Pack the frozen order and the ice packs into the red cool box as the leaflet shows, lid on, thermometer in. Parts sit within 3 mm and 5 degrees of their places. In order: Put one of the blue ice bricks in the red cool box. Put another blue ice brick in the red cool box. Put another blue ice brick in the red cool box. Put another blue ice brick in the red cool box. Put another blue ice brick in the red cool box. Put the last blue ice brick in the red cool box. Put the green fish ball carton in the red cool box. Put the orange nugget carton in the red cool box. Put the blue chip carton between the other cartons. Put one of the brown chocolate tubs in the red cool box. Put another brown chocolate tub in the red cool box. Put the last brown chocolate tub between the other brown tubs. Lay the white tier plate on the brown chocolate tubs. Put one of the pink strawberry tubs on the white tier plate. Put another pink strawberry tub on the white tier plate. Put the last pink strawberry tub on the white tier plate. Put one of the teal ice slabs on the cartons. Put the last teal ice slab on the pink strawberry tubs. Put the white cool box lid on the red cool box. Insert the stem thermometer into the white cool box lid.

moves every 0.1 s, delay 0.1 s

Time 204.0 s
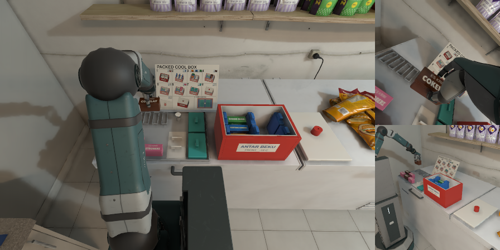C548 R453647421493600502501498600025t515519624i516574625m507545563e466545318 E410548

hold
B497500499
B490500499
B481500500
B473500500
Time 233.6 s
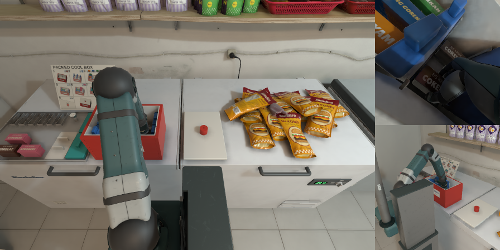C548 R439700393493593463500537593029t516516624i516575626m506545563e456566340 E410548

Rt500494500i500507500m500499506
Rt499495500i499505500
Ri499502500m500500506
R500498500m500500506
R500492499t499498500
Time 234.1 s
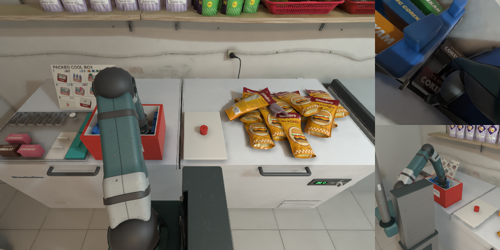C548 R439700393493593463501537593038t516510624i515583625m506544569e456566340 E410548

R500483499m500500503
R500473500m500500502
R500464501
R500455501
R500449502t500500501
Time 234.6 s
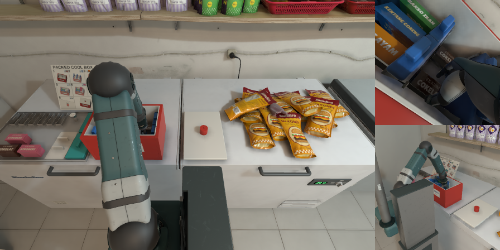C548 R439689393493593463501537593039t515510624i515583625m506544574e457559334 E410548

R500447503t500501500
R500449503t500502500
R501454502
R505464500501500500500
R513476497505500500500
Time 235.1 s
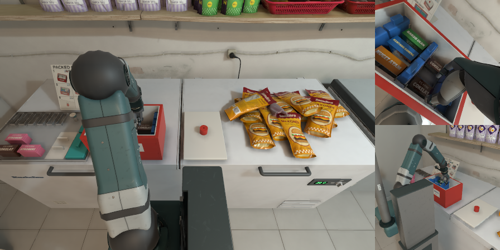C548 R439662394493593463501537593038t515510624i515583625m506544574e460547320 E410548

R522486493509500500500
R529492490513499500500
R533495489515499499500
R534497488515500498500
R531498489514501498500
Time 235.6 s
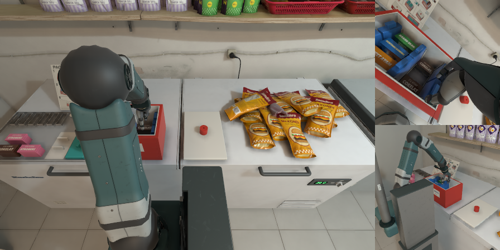C548 R451655391493598481500519598038t515511624i515583625m506544574e466539307 E410548

R525498492511501498500
R517499495507500498500
R509500498
hold
R501500500500500500500
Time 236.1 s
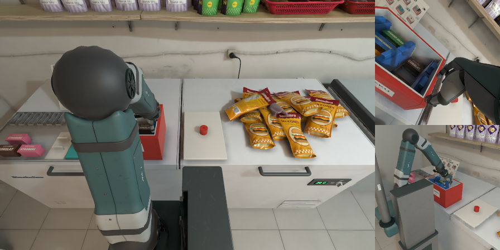C548 R462654388496600499501501600038t515511624i515583625m506544574e469536300 E410548

hold
hold
B501500500
B504500500
B509500500
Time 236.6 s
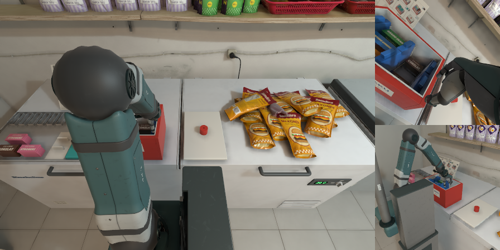C548 R462654388496600499501501600038t515511624i515583625m506544574e469536300 E410548

B516500500
B522500500
B527500500
B532500500
B538500500
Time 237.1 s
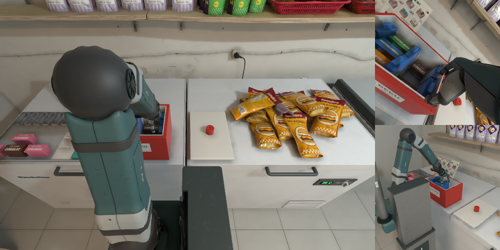C548 R462654388496600499501501600038t515511624i515583625m506544574e471536300 E410548

B543500500
B548500501
B552500501
B556500500
B559500500
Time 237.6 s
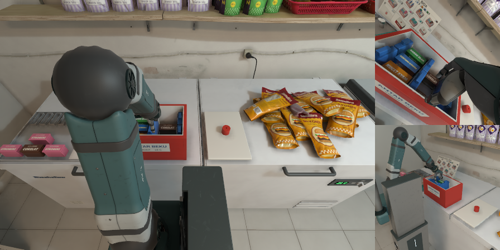C548 R462654388496600499501501600038t515511624i515583625m506544574e472536300 E410548

B563500500
B566500500
B569500500
B571500501
B572500501
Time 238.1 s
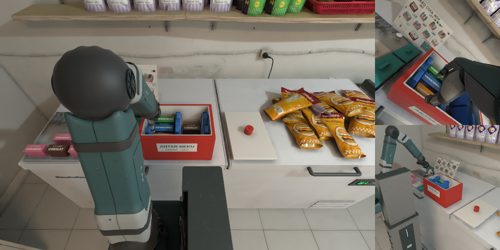C548 R462654388497600499501501600038t515511624i515583625m506544574e473536300 E410548

B573500500
B574500500
B575500500
B575500500
B574500500
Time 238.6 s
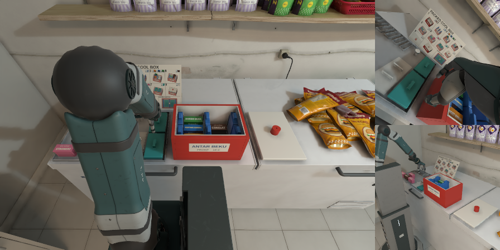C548 R462654388497600499501501600038t515511624i515583625m506544574e473536300 E410548

B572500501
B571500501
B569500500
B566500500
B564500500
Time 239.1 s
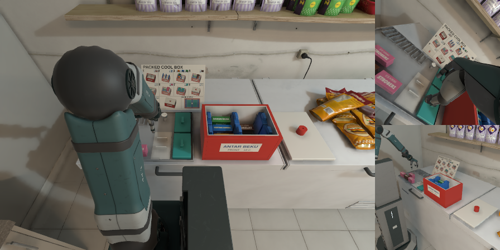C548 R462654388497600499501501600038t515511624i515583625m506544574e473536300 E410548

B561500500
B557500500
B553500501
B548500501
B543500500
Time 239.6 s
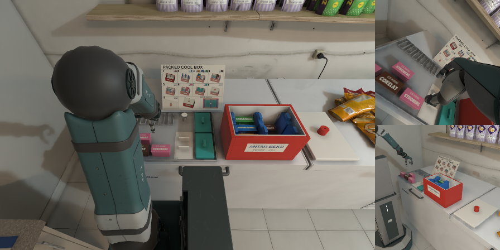C548 R462654388497600499501501600038t515511624i515583625m506544574e472536300 E410548

B539500500
B534500500
B528500500
B523500500
B517500500
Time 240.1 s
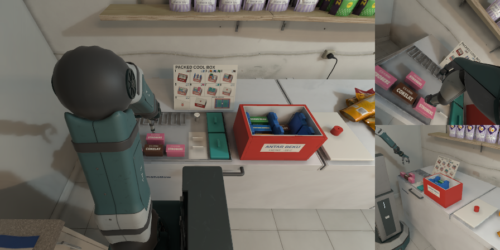C548 R462654388497600499501501600038t515511624i515583625m506544574e471536300 E410548

B511500500
B505500500
hold
hold
hold
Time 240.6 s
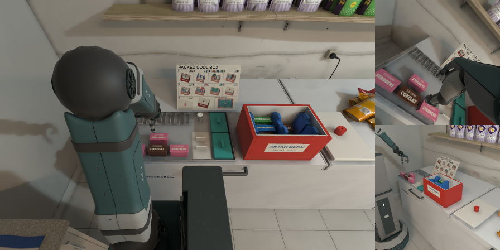C548 R462654388497600499501501600038t515511624i515583625m506544574e469536300 E410548

hold
R499509500t500499500i500501500
R499519500
R497532500
R496542500500500501500i500501500
